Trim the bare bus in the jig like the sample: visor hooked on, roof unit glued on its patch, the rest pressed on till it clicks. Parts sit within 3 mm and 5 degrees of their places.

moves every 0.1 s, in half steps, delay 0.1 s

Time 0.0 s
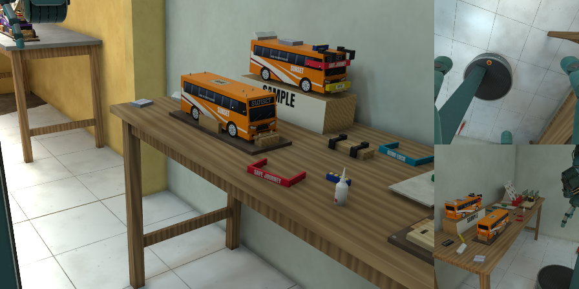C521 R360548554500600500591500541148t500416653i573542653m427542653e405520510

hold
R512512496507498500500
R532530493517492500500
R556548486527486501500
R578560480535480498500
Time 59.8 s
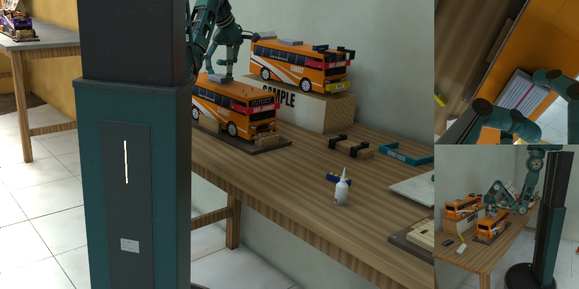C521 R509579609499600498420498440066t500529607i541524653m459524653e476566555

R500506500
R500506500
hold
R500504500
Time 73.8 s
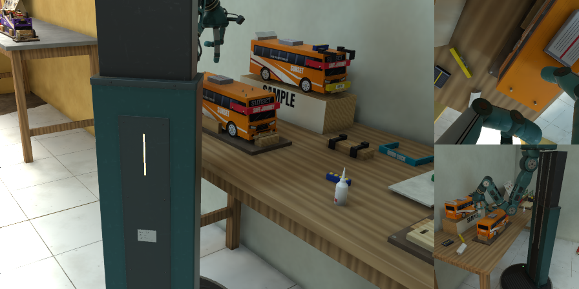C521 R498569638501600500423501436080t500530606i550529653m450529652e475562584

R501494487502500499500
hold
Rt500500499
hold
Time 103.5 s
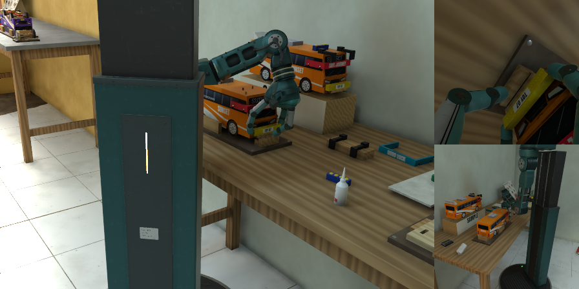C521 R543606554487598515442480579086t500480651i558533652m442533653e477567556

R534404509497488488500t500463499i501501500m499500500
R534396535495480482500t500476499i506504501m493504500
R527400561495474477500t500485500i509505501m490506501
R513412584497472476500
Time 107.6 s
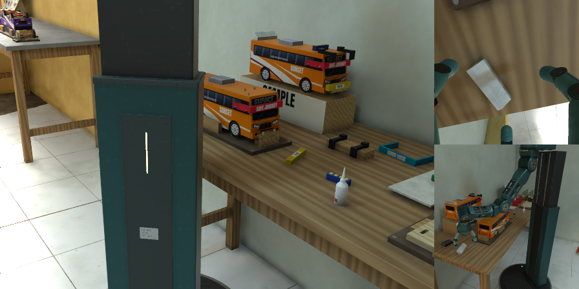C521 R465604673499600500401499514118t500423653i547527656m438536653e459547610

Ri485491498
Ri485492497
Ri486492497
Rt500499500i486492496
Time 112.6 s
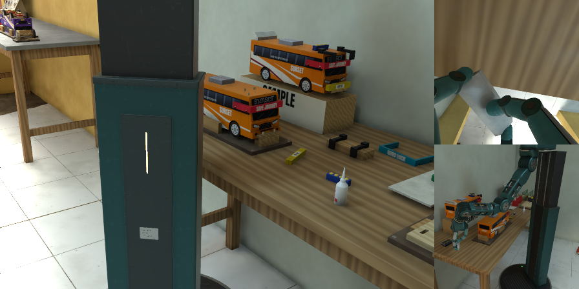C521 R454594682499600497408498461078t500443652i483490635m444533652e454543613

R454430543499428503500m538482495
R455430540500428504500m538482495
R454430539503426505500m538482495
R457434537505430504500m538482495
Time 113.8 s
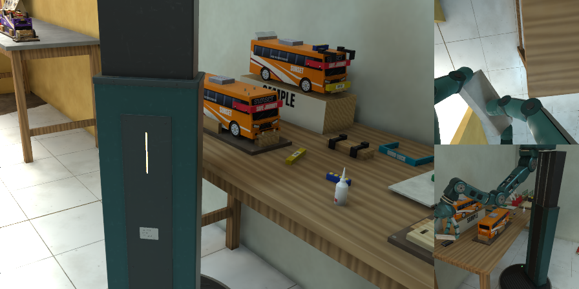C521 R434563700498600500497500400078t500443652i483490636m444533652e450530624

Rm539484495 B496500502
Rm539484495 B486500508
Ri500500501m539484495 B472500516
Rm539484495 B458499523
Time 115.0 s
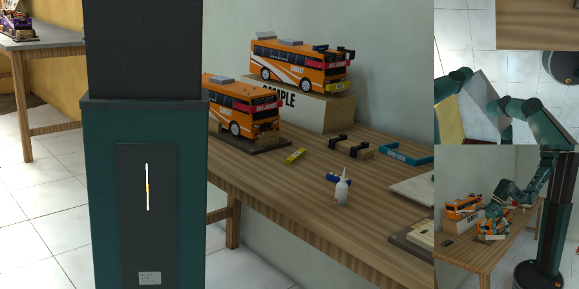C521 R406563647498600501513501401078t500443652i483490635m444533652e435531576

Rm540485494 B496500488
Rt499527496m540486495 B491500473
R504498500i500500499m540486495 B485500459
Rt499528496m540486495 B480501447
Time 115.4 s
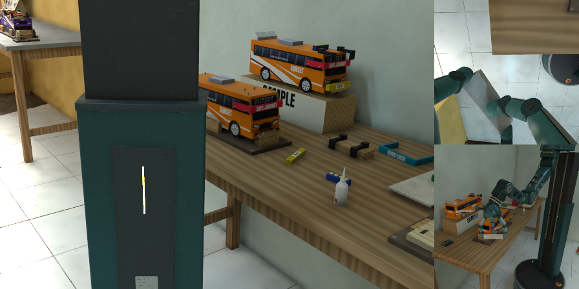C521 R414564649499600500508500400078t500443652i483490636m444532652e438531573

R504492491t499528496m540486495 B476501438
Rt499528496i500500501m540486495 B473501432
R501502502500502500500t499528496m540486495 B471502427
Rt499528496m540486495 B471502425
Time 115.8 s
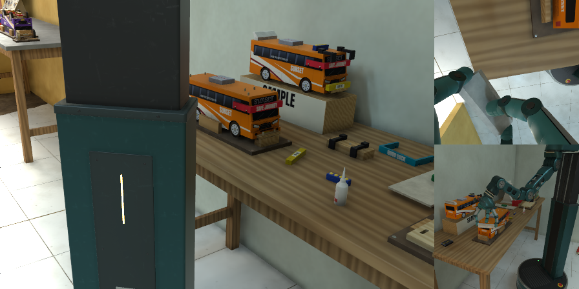C521 R450563643498600501486500401078t500443652i483490636m444532652e457531564

Rt499528496i500500499m540487495 B472502428
Rt499528496m540487495 B474502433
Rt499528496m541487495 B477501440
Rt499527496i500500501m541487495 B481501451
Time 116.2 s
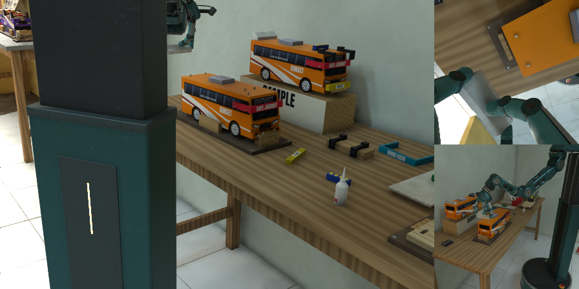C521 R478563632499600501467501406078t500443652i483490635m444532652e469531556

Rt499527496m541487495 B485501463
R496502505t499527496m541487494 B490500476
Rt499527496i500500499m541487494
R498500503500498500500t499527496m541487494
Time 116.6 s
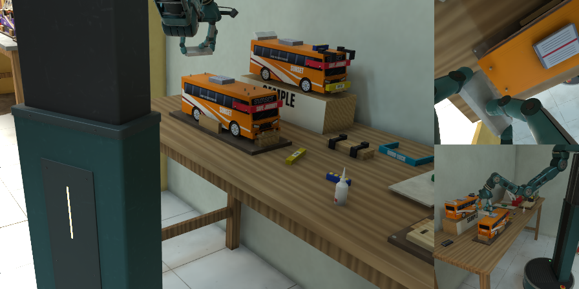C521 R491563625499600501458501409078t500443652i483490636m444532652e477531548

Rt499527496m541488494
Rt499527496m541488494
Rt499527496i500500501m541488495
R500498497t499527496m541488495
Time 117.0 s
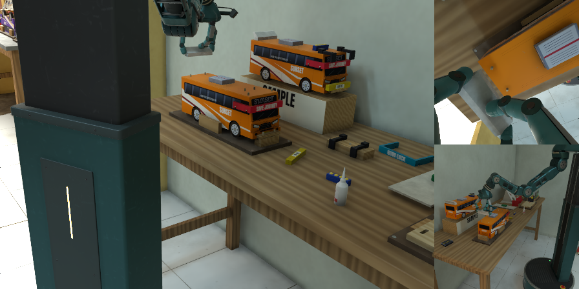C521 R491563626499600501459500409078t500443652i483490635m444532652e477531548

Rt499527496m541488494
Rt499527496m541488494
Rt499527496i500500499m541488494
Rt499527496m541488494
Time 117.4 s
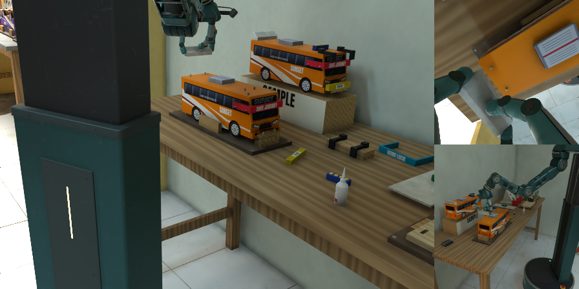C521 R491563626499600501459500409078t500443652i483490636m444532652e477531548

R500500500t499527496m541488494
R498504503502498501500t499527496m541488494
R496512505502496501500t499527497i500500501m541488495
R496534505498494499500t499527497m541489495
R499554504497494498500t499527496m541489494
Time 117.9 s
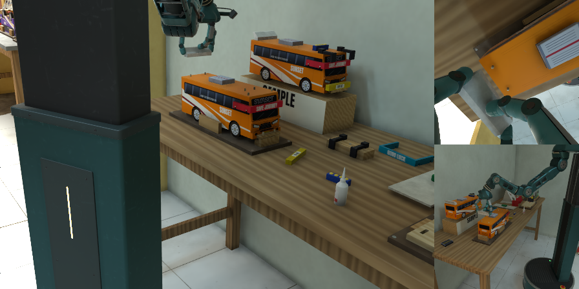C521 R490564626498600502460501408078t500443652i483490635m444532652e477531548

R500556500498496496500t499527496m541489494
R500544497500498497500t499527496i500500499m541489494
R500522497t499527496m541489494
Rt499527496m541489494
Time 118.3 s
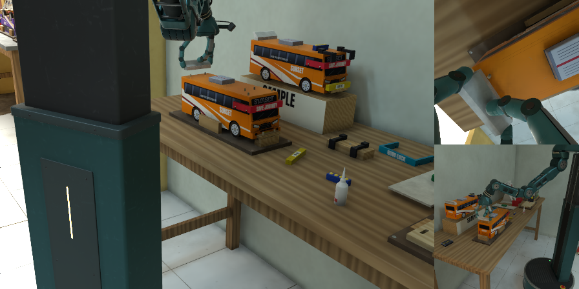C521 R490575627500600500463500407078t500442653i483490636m444532652e476533546

Rt499527496m541489494
Rt499527496i500500501m541489495
Rt499527496m541489495
R501504496t499527496m541489494
R499506492502498501500t499527496m541489494
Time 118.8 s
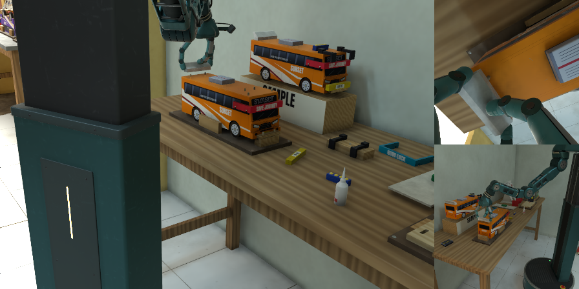C521 R490576626500600500463500407078t500442653i483490636m444532652e476534546

R499508494t499527496i500500499m541489494
R501506498503500500500t499527496m541490494
R500508500t499526496m541490494
R500506500t499526496m541490494
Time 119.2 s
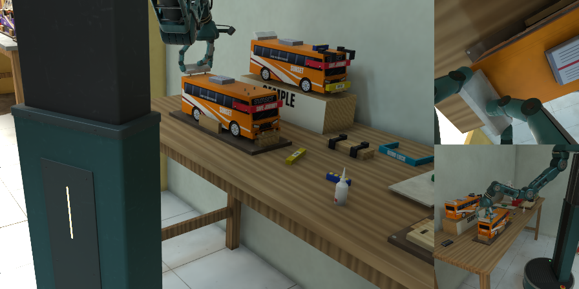C521 R490578625500600501464501407078t500442653i483490635m444532652e476536544

R500506500t499526497i500500501m541490495
R500508500t499527497m541490495
R500510500t499527496m541490494
R501512498t499527496m541490494
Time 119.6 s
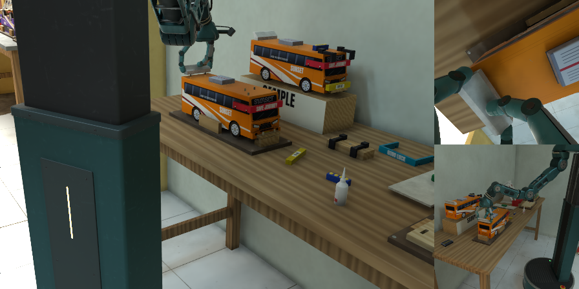C521 R490578625500600502464502407078t500442653i483490636m444532652e476536544

R501512498t499527496i500500499m541490494
R501514498t499526496m541490495
R500516500t499526496m541490495
R500516500t499526496m542490495
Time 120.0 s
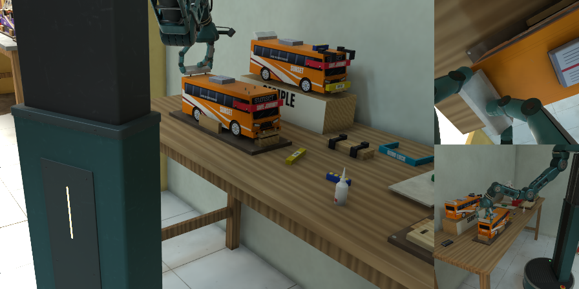C521 R490579625500600502464502407078t500442652i483490635m444532652e476536544

R501514498t499526497i500500501m542490495
R501512498t499526497m542490495
R501512498t499526496m542490495
R500512500t499526497m542490495
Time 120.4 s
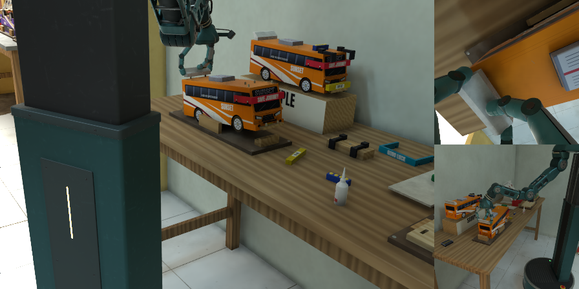C521 R490581625500600502464502407078t500442652i483490636m444532652e476536544

R500512500t499526496i500500499m542491495
R500512500t499526496m542491495
Rt499526497m542491495
Rt499526497i500500501m542491495
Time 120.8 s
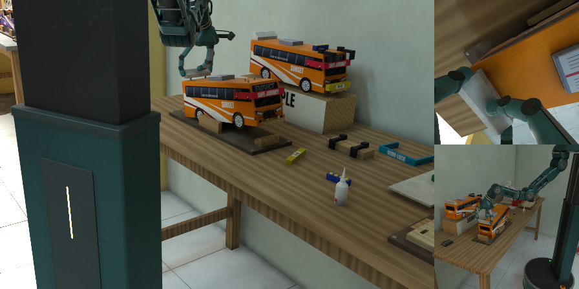C521 R490582626500600502464502407078t500442652i483490635m444532652e476537544

Rt499526497m542491495
Rt499526497m542491495
Rt499526497m542491495
R501510498499500502500t499526497i500500499m542491495
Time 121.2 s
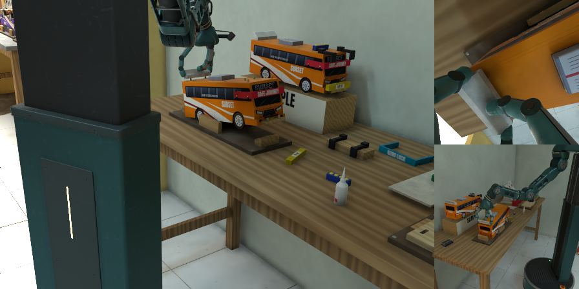C521 R490582626500600502464502407078t500442652i483490636m444532652e476537544

R501512498502500504500t499526497m542491495
R502512497505500504500t499526497m542491495
R502514497505502504500t499526497m542491495
R502516497502502504500t499526497m542491495
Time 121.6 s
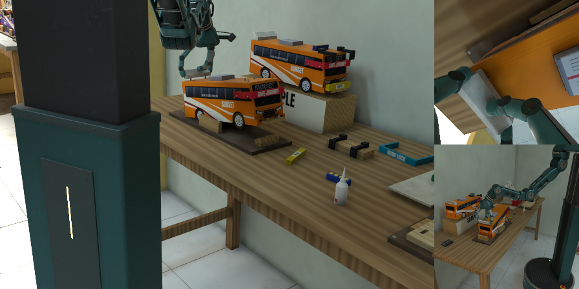C521 R490582625497600506464504407078t500442652i483490635m445532652e477538542

R502516497502500504500t499526497m542491495
R502518497502500504500t499526497m542491495
R504518495502500504500t499526497m542491495
R504518495502500504500t499526497m542491495
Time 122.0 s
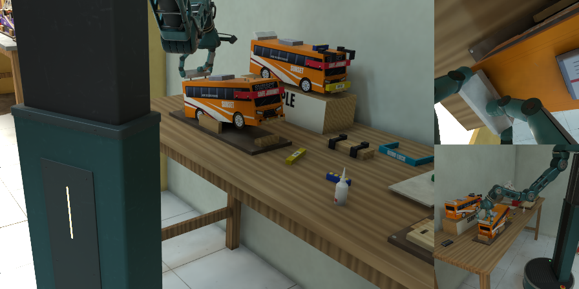C521 R490583625494599509463506407078t500442652i483490635m445532652e478540540

R503512500505502504500t499527496i501499500m542492494
Rt499526497i501500501m542491495
Rt499526497m542491495
Rt499526497m542491495
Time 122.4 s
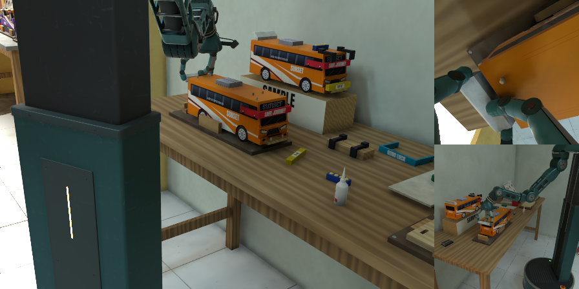C521 R491586625492599511462508408078t500442652i483490635m445532652e478542538

Rt499526497m542491495
Rt499526497m542492495
R500500500t499526497m542492495
Rt499526497m542492495
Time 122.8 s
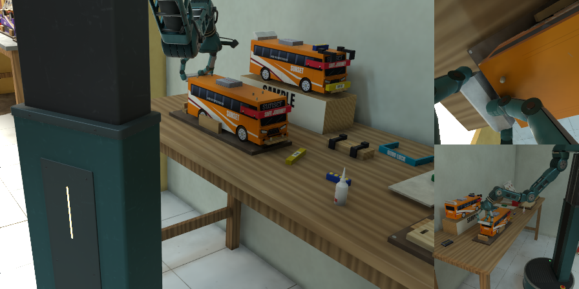C521 R491585625492599511462508408078t500442652i483490636m445532652e478542538

R498498499t499526497m542492495
R493480503t499526497m542492495
R483462507500504500500t499526497m542492495
R456470500500518500500t499526497m542492495
R424498482500532503500t499526497m542492495
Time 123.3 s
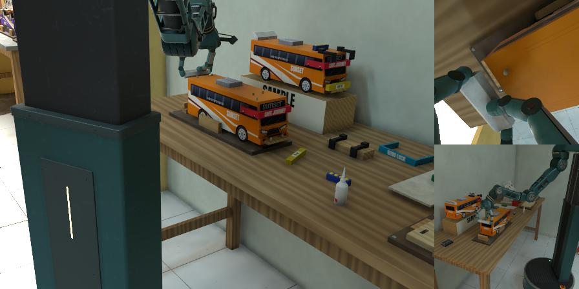C521 R489581626492599512461508408078t500442652i483490636m445532652e477541539

R406524469504542498500t499526497m542492495
R401540463509544494500t499526497m542492495
R404548455515542489500t499526497m542492495
R415552451519540487500t499526497m543492495
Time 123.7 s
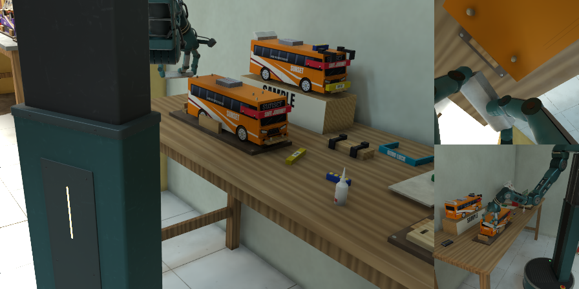C521 R471585620497599517437511423078t500442652i483490636m445532652e465547533

R437552447524542490500t499526497m543492495
R463554446528546498500t499526497m543492495
R485554445530552507500t499526497m542492495
R501552444530554509500t499526497m542492495
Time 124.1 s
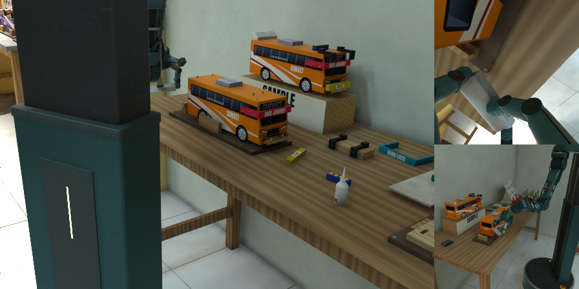C521 R457596609512594533418527450078t500441653i483490636m445532652e456556519

R511556451527546510500t499526497m542492495
R515560462521536508500t499526497m542492495
R511554478514522505500t499526497m543492495
R503546492506510502500t499526497m543492495
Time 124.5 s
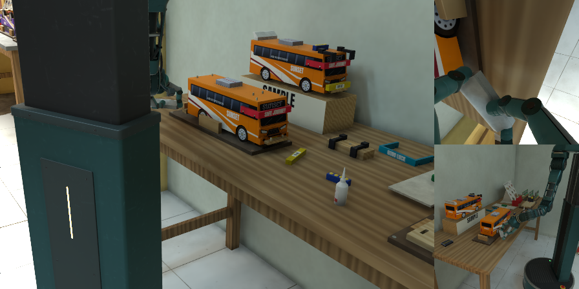C521 R459608599519587546405528487078t500441653i483490636m445532652e456560509

R500528497t499526497m543492495
Rt499526497m542492495
R500500500t499526497m542492495
Rt499526497m542492495
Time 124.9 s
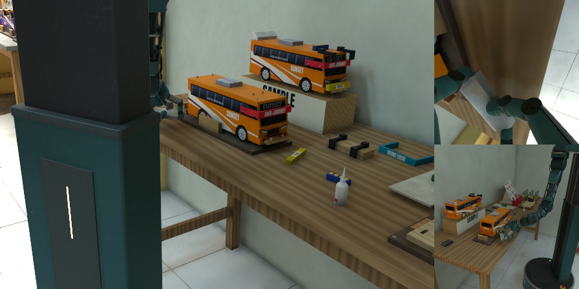C521 R459615598521586547404527492078t500441653i483490636m445532652e456561509

Rt499526497m543492495
R499504502t499526497m543492495
R499508502t499526497m543492495
R500510500500502500500t499526497m543492495
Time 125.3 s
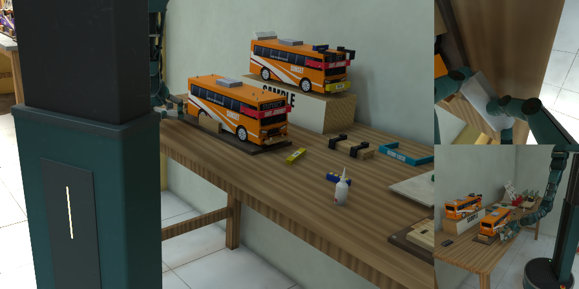C521 R459615598520586547404527492078t500441653i483490636m445532652e456561509

R500510500t499526497m543492495
R500512500498502499500t499526497m543492495
R499512502t499526497m543492495
R499510502t499526497m543492495
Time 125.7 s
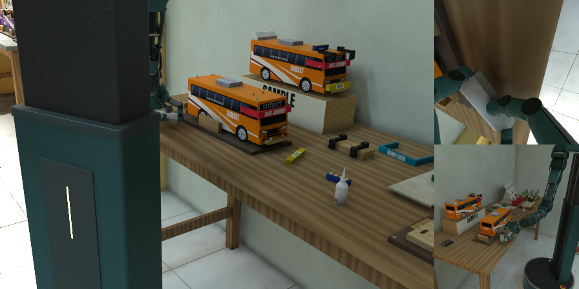C521 R459617598521586547404528493078t500441653i483490636m445532652e455560510

R500508500t499526497m543492495
R500506500t499526497m543492495
R500506500t499526497m543492495
R500506500t499526497m543492495
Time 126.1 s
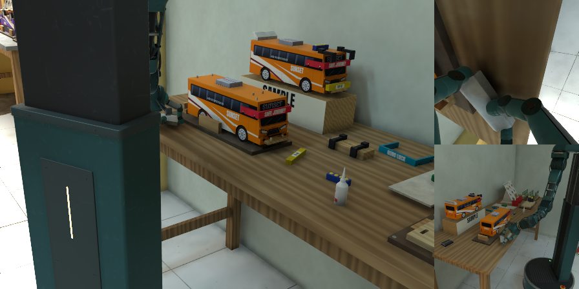C521 R459619598522586546404528493078t500441653i483490636m445532652e455560511

R500506500t499526497m543492495
R500504500t499526497m543492495
Rt499526497m543492495
Rt499526497m543492495
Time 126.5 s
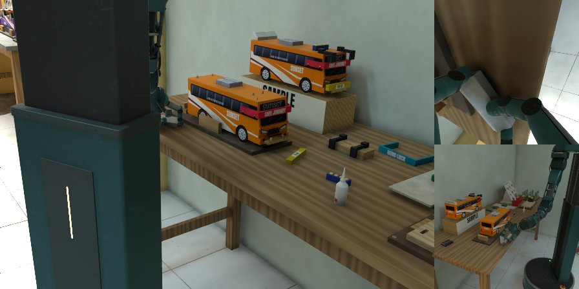C521 R459620598521586547404528493078t500441653i483490636m445532652e455559511

R500502500t499526497m543492495
Rt499526497m543492495
Rt500497501i506504502m506501502
Rt500485499m491505500
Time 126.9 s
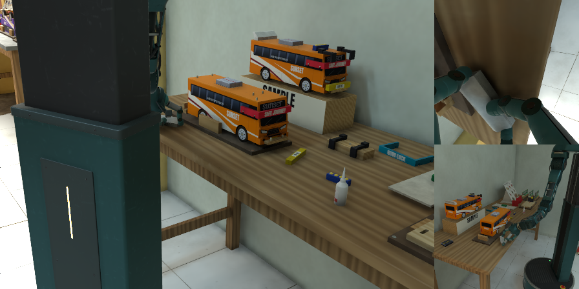C521 R459620598521586547404528493078t500441653i483490636m445532652e455559511

Rt500482497i506504502m489507498
Rt500481495i505503500m486508496
R500500500500502500500t500498500i503501499m493504499
Rt500508502i501500497m499501501
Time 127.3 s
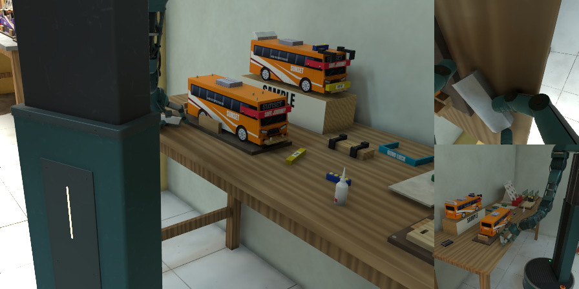C521 R459621598522586546404528493096t500420649i490494637m433539650e455559511

Rt500511503i499499496m503498502
Rt500507501i499499496
Rm502499501
hold
hold
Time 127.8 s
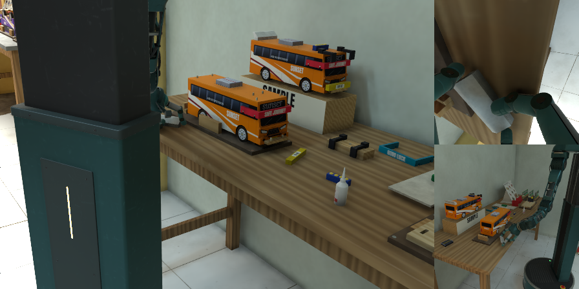C521 R459621598522586546404528494087t500432652i489494632m435538652e454559512

R500472500
R501442498499498502500
R499414487492494501500
R499406477486492502500
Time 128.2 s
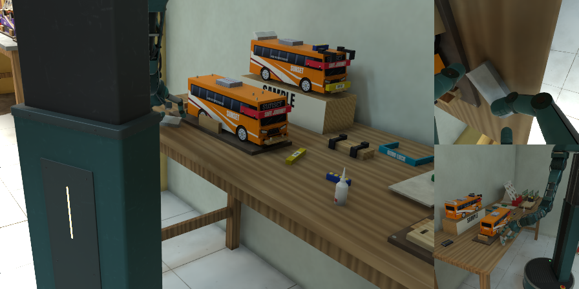C521 R459612598521587546404527493087t500432652i490494632m435538652e455560510

R498436482
R500478493496498499500
hold
hold
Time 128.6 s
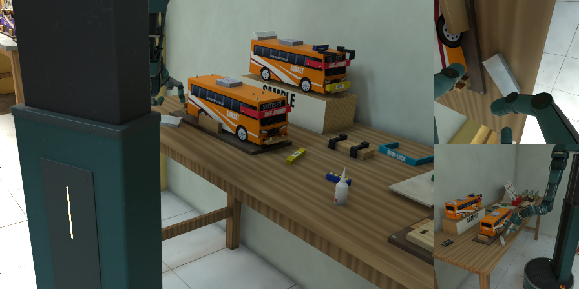C521 R459601595519589541404526488087t500432652i490494632m435538652e456561508

hold
hold
R508454476489488502500t500509500i537521520m514492500
R520408455478478504500t500504500i562536520m509495500
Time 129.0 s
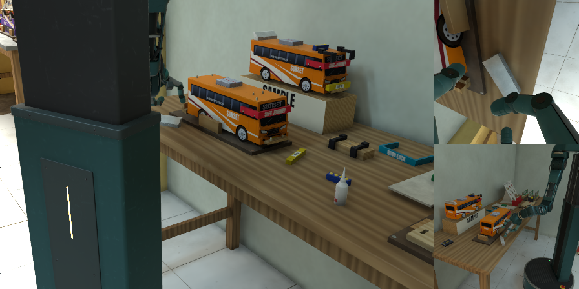C521 R459601594518590540404526486085t500433652i491495633m436537652e456561508

R553402461474474501500t500496500i561535515m501499500
R584418479477476498500t500486500i546527502m491505500
R607436498479480495500t500483500i529517499m486508500
R619450509481482496500t500486500i519511499m487507500
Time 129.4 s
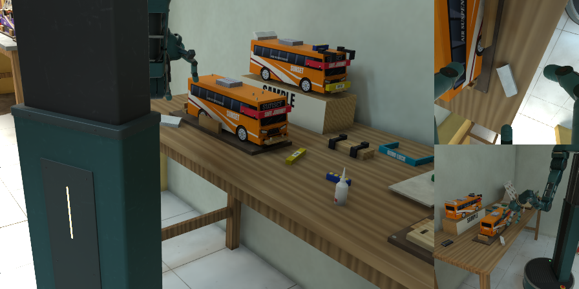C521 R472581587512596527409521465125t500427652i559534653m438536653e461561508

R625460509478478504500
R625464504473474510500t500496500
R618470501473476510500
R600478501476482510500
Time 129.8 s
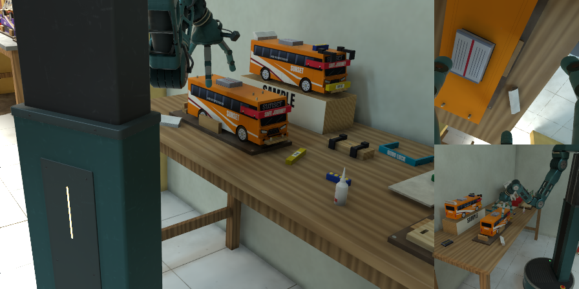C521 R498573588505599510416509447148t500415652i573542653m427542653e472557519

R567502499485488507500t500501500
R537522500493494503500t500501500
R513520499497498500500
R501508498
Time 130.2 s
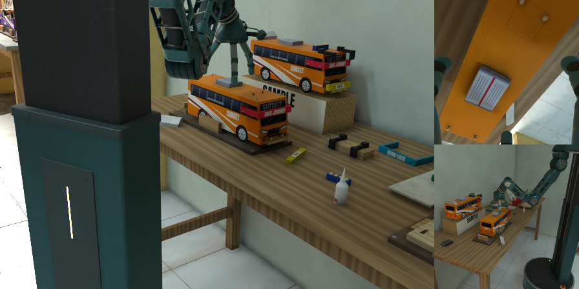C521 R511574588499600500420499440148t500416652i573542653m427542653e482553524

hold
R500500500
hold
hold
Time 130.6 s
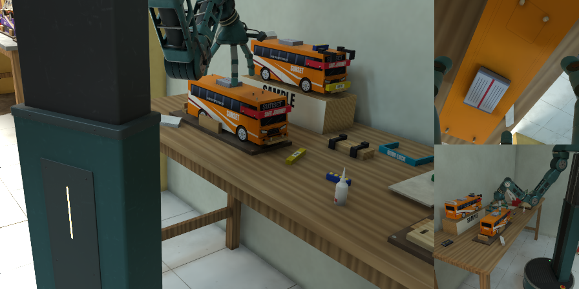C521 R511575588500600500420500440148t500416652i573542653m427542653e482553524

Rt500490495i510506494m490506494
hold
hold
Rt500498499i504502498
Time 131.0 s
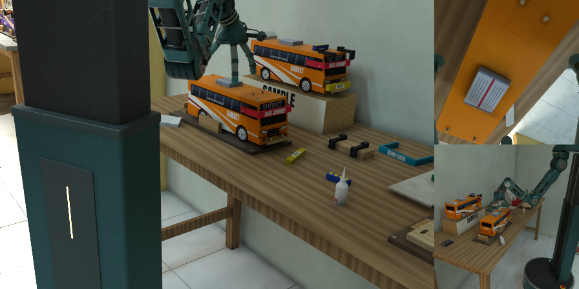C521 R511574588500600500420500440148t500407648i582547647m418547648e482553524

hold
hold
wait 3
R501510498
R502522497
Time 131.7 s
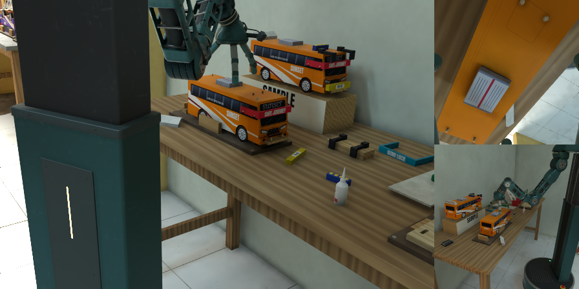C521 R511574588500600500420500440148t500406648i584548647m417548647e482553524

R502532497498498499500
R500536497
R498534499
R500530500
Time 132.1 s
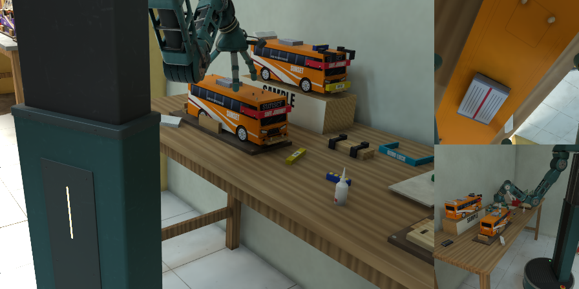C521 R512581587500600499421500439148t500406648i584548647m417548647e481555521

R501524498
R501518498
hold
hold
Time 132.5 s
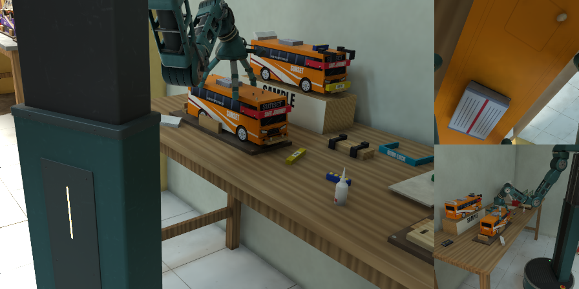C521 R512586587500600499420500439148t500406648i584548647m417548647e481556519

hold
Rt500507504i489494506m511494506
Rt500506503i491495505m510494505
Rt500504501i493496503
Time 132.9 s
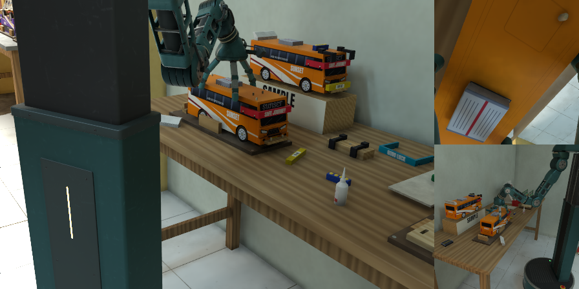C521 R512586587500600499420500439148t500410650i579545650m422545650e481556519

Rt500500499i496498501m505497501
Rt500501500i496498501m504497501
Rt500503501i496498501m504497501
Rt500505502i496498501m505497501
